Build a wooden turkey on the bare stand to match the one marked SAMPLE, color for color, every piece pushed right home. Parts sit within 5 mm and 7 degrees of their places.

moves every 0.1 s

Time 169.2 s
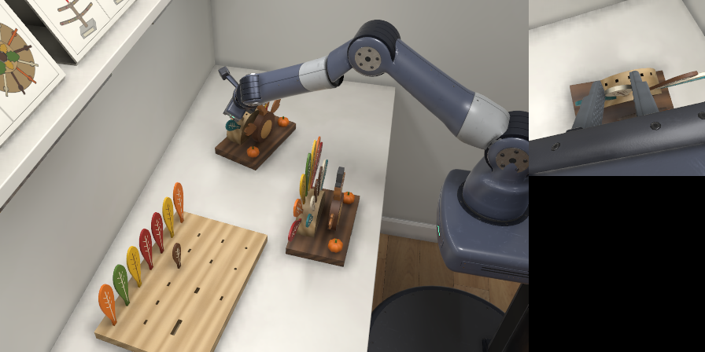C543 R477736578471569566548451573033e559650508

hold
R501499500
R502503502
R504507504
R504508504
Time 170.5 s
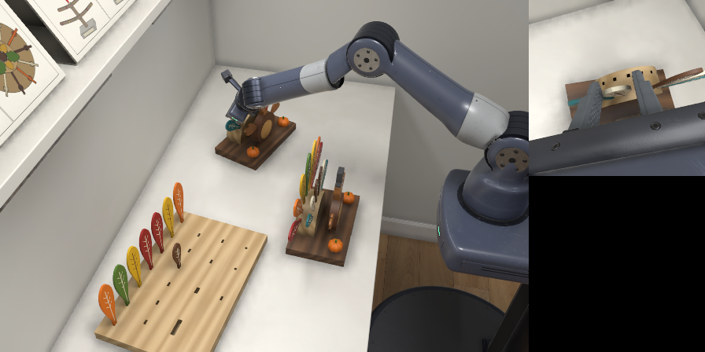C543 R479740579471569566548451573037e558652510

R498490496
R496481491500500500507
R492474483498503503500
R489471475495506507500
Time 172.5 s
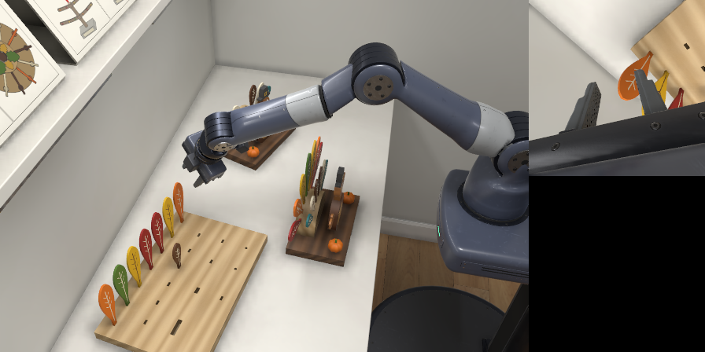C543 R454733497462586533546549426044e553646475

R491508454478532512500
R490510452478532511500
R489512450478531510500
R490515449478530509500
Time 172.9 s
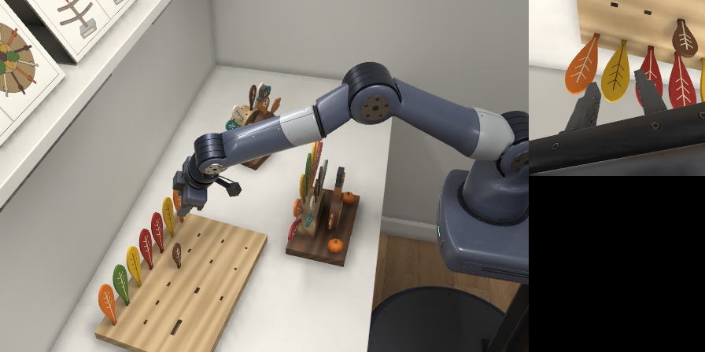C543 R449738477460589524498525403044e550653467

R491516455482526507500
R493515464486520505500
R496514477490513504500
R498511489494507502500
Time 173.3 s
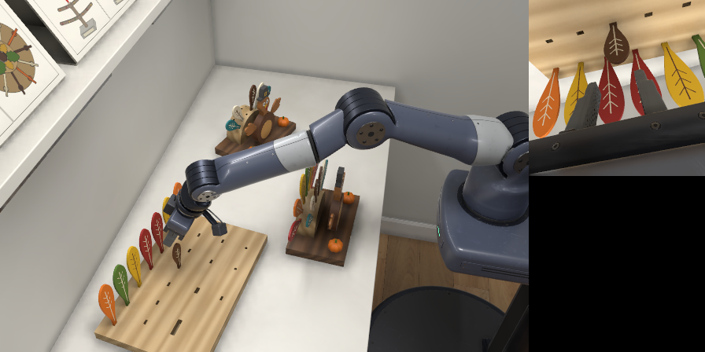C543 R445745461459590517466503406044e548662461

R500505496497503501500
hold
hold
hold
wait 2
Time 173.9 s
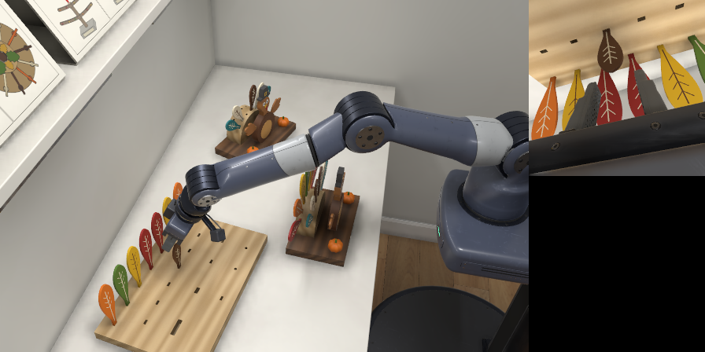C543 R445746459459590516464500407044e547663461

R501499502
hold
hold
hold
R501502501
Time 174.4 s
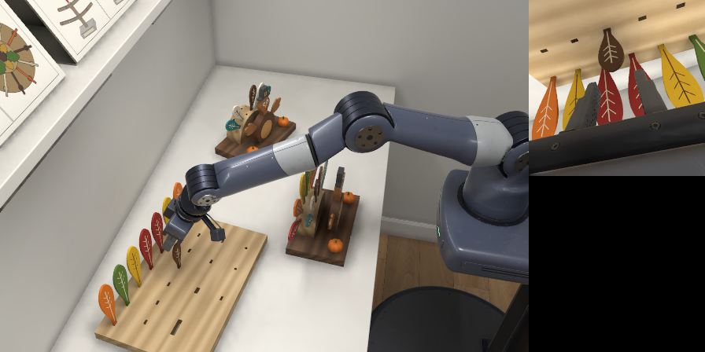C543 R445746460459590516464500407044e547663461

R501506502500500501500
R500509502
R500510501500500501500
R500510501
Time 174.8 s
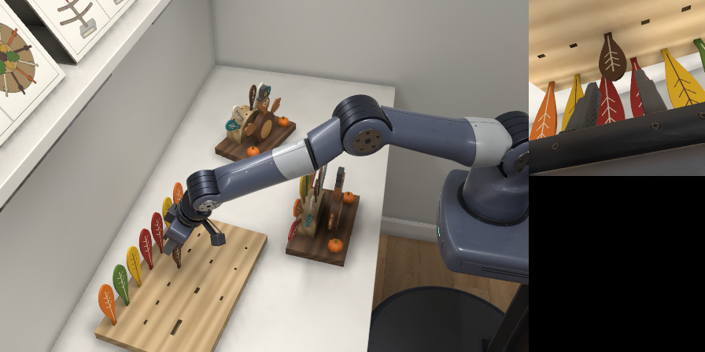C543 R444751460458589516464500407044e547665461

R501511501
R501510501
R501506500
R501502500
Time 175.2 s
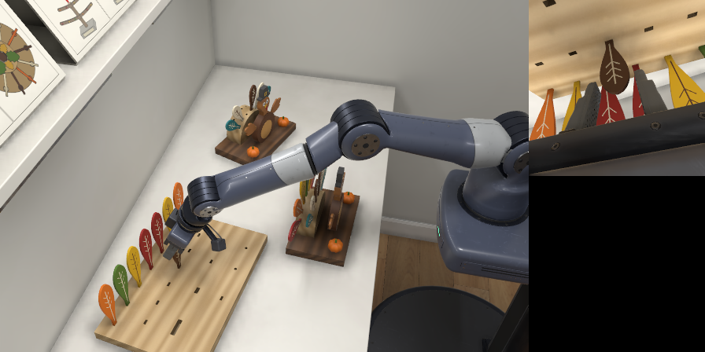C543 R444755460458589516464500407044e546668461

hold
hold
R501499501500500500478
hold
hold
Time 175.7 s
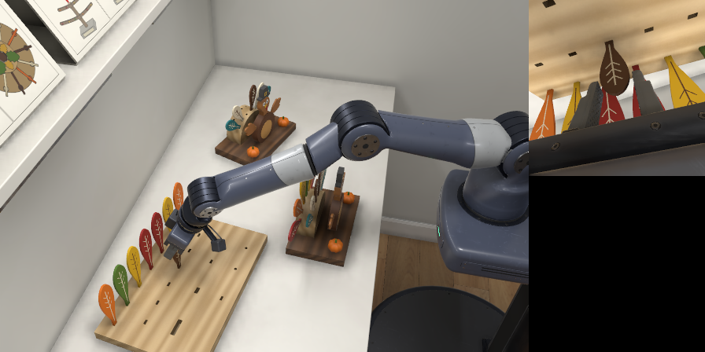C543 R444755460458589516464500407039e546668461

hold
hold
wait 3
R501489501
R501479500
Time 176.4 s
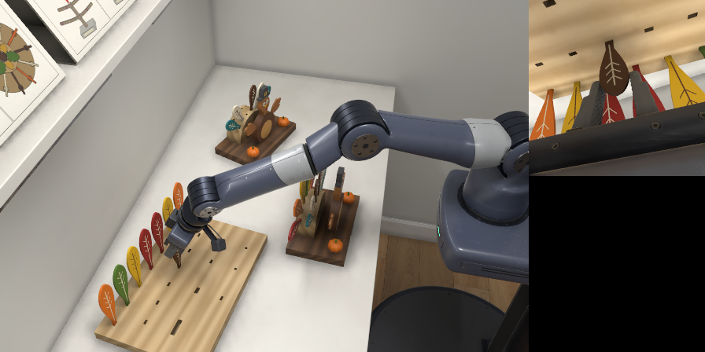C543 R444755460458589516464500407033e546667461

R501471500500501499500
R502467501
R503458506
R505453513501501500500
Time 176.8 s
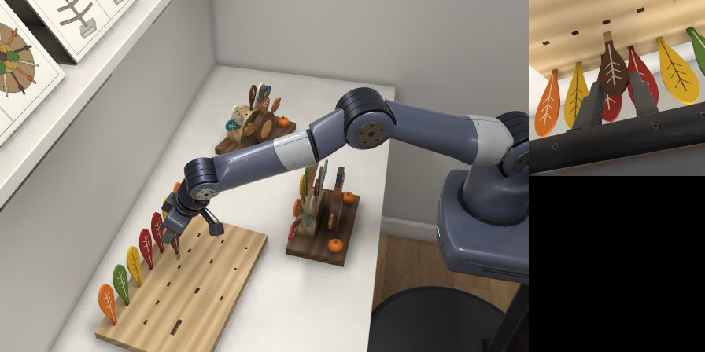C543 R445740461459590517463500407033e549659461

R507451522
R510455529501501499500
R512458537501502499500
R513462542502502499500
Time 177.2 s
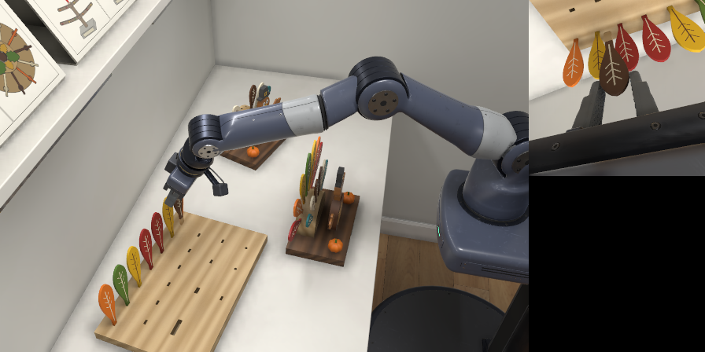C543 R448720473460590519461502408033e554645467

R514467545502502499500
R514470546502503499500
R515473548501503499500
R515476550501502499500
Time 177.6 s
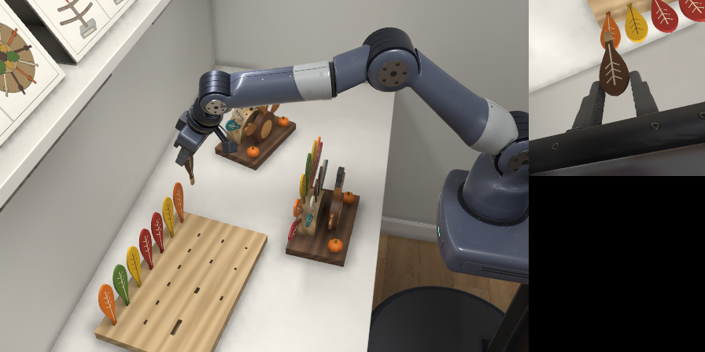C543 R454707492462590522458505409033e560636476

R516478552502502499500
R516481552502502499500
R516483551502503499500
R517485553502503499500
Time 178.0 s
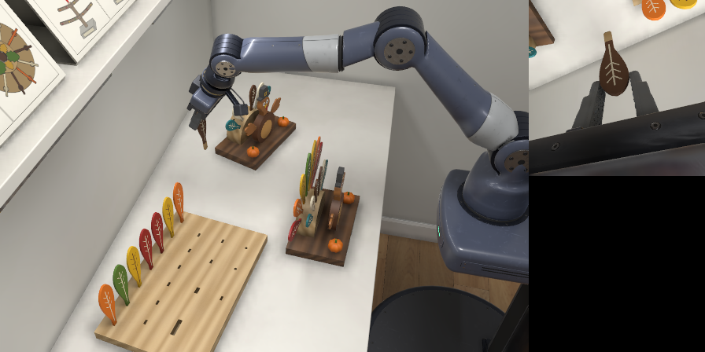C543 R461699515464590526455508411033e564631485

R516488554502502499500
R516492554502502499500
R517494554502503499500
R517496554502503499500
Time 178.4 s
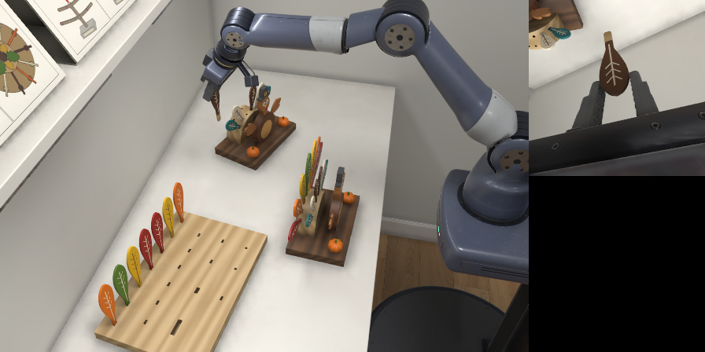C543 R467695535466590529453510412033e568629494

R517500555502502499500
R516505553502502499500
R517510553502503499500
R516514552
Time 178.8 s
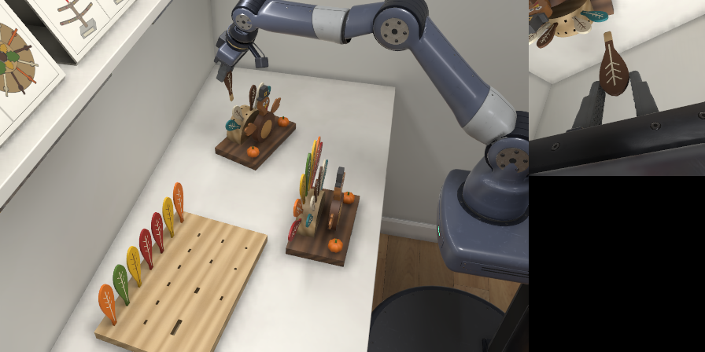C543 R476697561469589533449514415033e569633505

R515521548502502500500
R514528546502502499500
R513536538502502499500
R511541531502502500500
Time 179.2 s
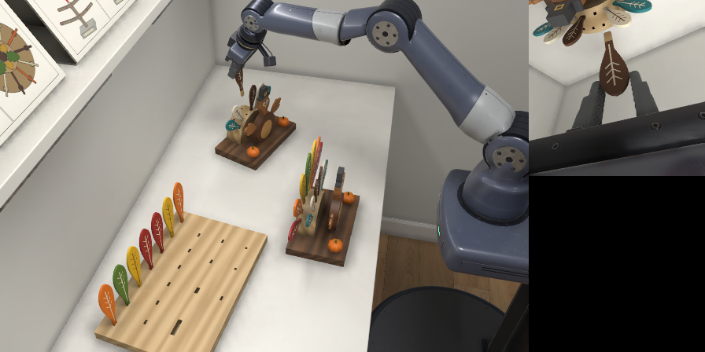C543 R481709581471589535447516417033e568640515

R508540521
R505534512501501500500
R503527505
R502518502
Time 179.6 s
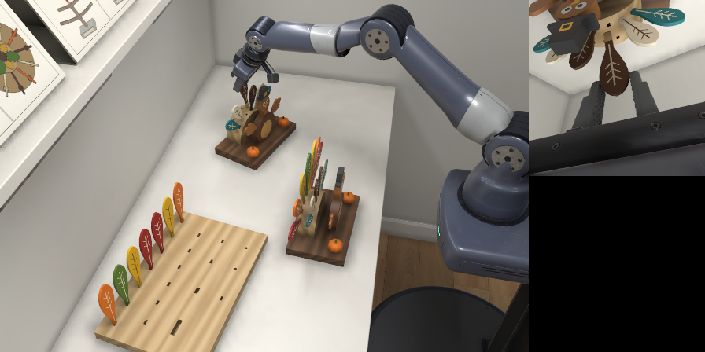C543 R484724587472589537446517418033e567647519

R501508501
R501502500
hold
hold
hold
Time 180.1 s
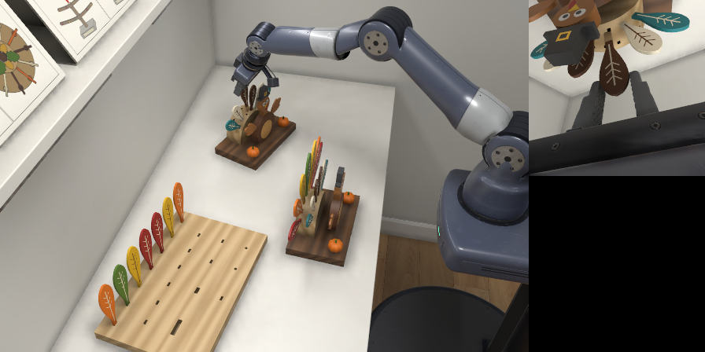C543 R484727587472589537446517418033e566648520

hold
R501499499
R501499498
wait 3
R500501501501500500500
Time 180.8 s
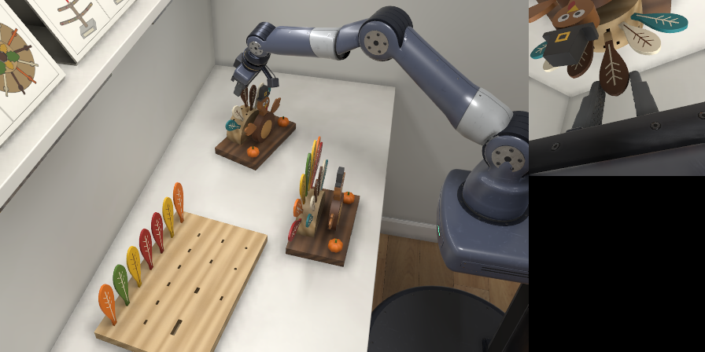C543 R484727587472589537446517418033e566647519

R499504502501500501500
R499506502
R501507502
R502507501
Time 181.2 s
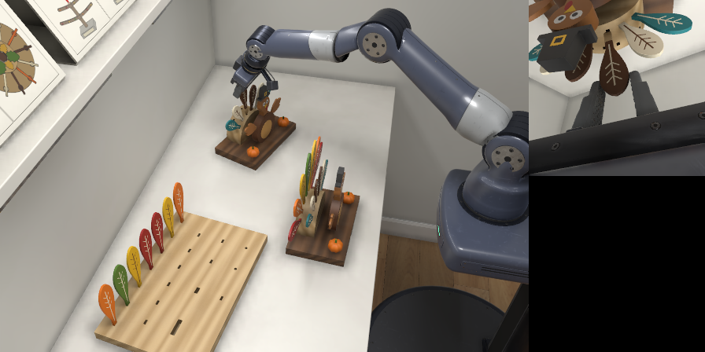C543 R483730588471588538446518418033e566649520

R502507501
hold
R501501500
hold
hold
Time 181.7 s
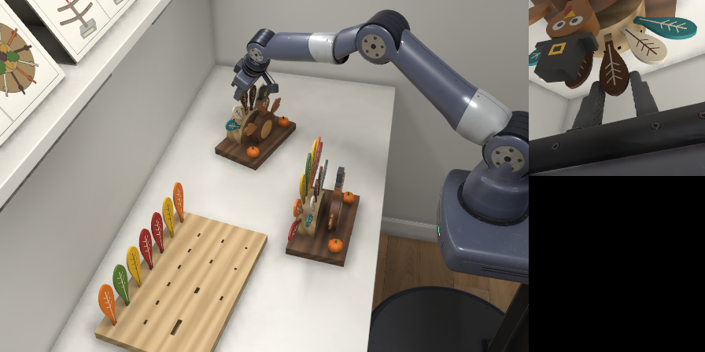C543 R484732588471588538446518418033e565650520

R501504500
R502508501
R502510501
R502508501
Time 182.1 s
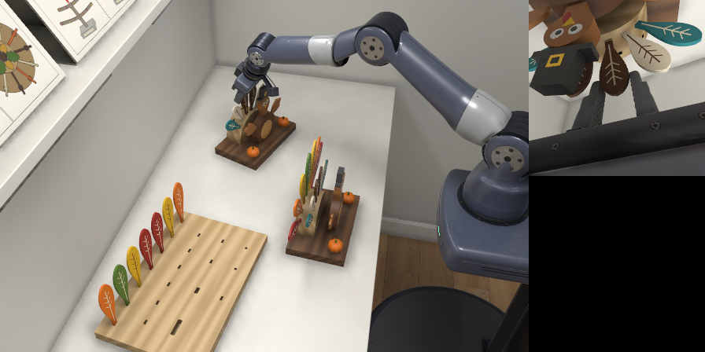C543 R484736589471588538446518418033e565651521

hold
R501501500
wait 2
R501501500500500500510
R501500500500500500504
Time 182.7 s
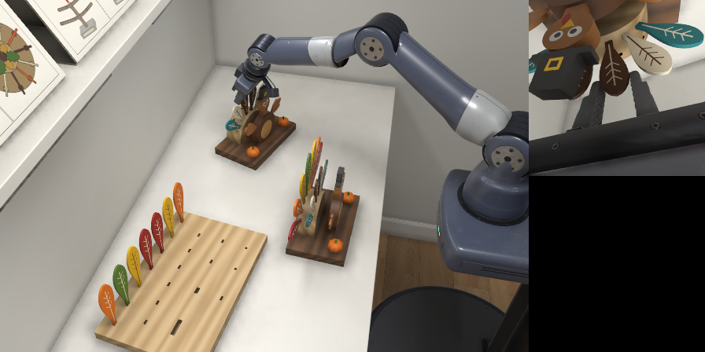C543 R484736589471588538446518418034e565652521

R501499500
R501496499
R501489498
R499481495501499500509
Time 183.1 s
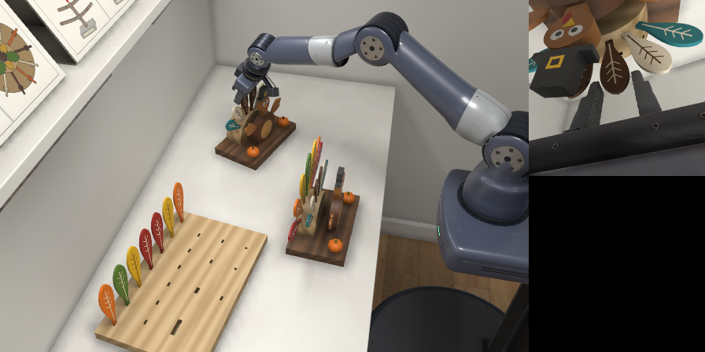C543 R484735589471588538446518418037e565651521

R496474488502496499500
R492473479503492498500
R486480465505484496500
R482489455507478495500
